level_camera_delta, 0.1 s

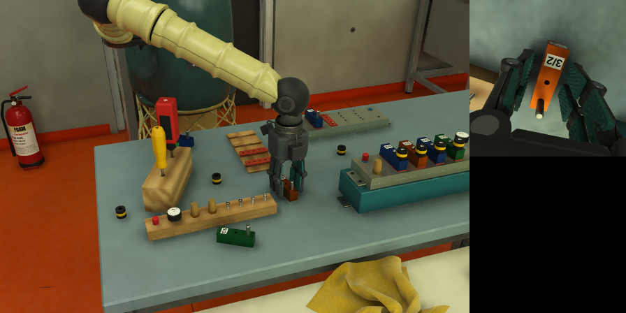R 113 653 936, 0 100 0, 92 0 39, 42. Base. Camera 677, -1 52 85, 100 2 0

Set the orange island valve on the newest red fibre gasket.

R500499501500500500460 B500500500
